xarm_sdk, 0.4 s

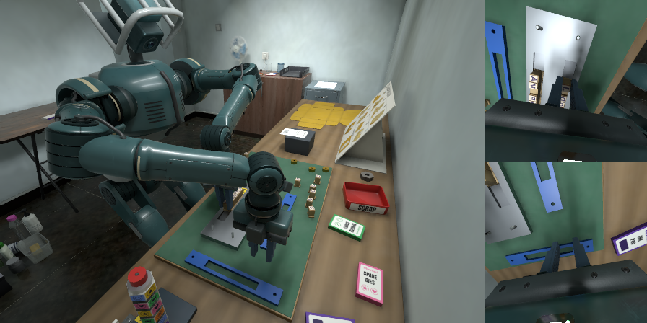R 574 -254 78, 1 0 -100, 100 2 1, 26. L 411 -132 63, 7 0 -100, -100 -1 -7, 16. Base. Camera 697 -571 511, -40 77 -51, 89 45 -2
right.set_servo_cartesian([574.4, -253.8, 78.4, 179.7, 0.0, 90.9])
right.set_gripper_position(198)
left.set_servo_cartesian([410.8, -132.4, 63.5, -176.1, 0.1, -89.5])
left.set_gripper_position(121)
base.move(0.0, 0.0, 0.0)

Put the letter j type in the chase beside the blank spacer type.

right.set_servo_cartesian([574.4, -253.7, 78.3, 179.7, 0.0, 90.9])
left.set_servo_cartesian([409.4, -131.6, 53.9, -176.2, 0.0, -89.4])
left.set_gripper_position(0)
base.move(0.1, 0.0, 0.0)
